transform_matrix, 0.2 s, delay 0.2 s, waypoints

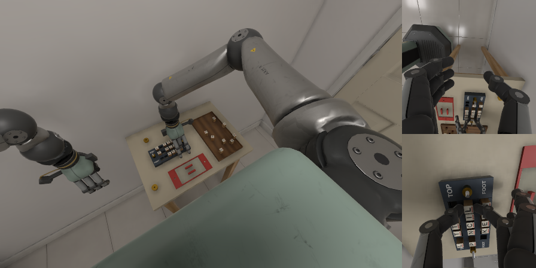R 513 -140 845, -5 -1 -100, -100 1 5, 13, tips 0 -17 145, 23 78 145, 0 14 146, -23 77 145. L 472 200 948, 0 0 -100, 100 0 0, 52, tips 0 35 145, 23 -34 147, 0 -34 147, -23 -34 147. Base. Head -31 56. Camera 117 -37 1500, 48 -29 -83, -52 -85 0
right matrix: -0.005 -0.999 -0.053 0.513 -1.000 0.005 -0.006 -0.140 0.006 0.053 -0.999 0.845; gripper: 0.013; thumb: 0.000 -0.017 0.145; index: 0.023 0.078 0.145; middle: 0.000 0.014 0.146; ring: -0.023 0.077 0.145
left matrix: 0.004 1.000 -0.004 0.472 1.000 -0.004 0.000 0.200 0.000 -0.004 -1.000 0.948; gripper: 0.052; thumb: 0.000 0.035 0.145; index: 0.023 -0.034 0.147; middle: 0.000 -0.034 0.147; ring: -0.023 -0.034 0.147
base: 0.000 0.000 0.000
head: -0.548 0.972

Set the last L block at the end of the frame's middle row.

right matrix: -0.005 -0.999 -0.054 0.512 -1.000 0.005 -0.006 -0.140 0.006 0.053 -0.999 0.845; gripper: 0.022; thumb: 0.000 -0.020 0.145; middle: 0.000 0.019 0.146; ring: -0.023 0.079 0.145
left gripper: 0.051
head: -0.537 0.973
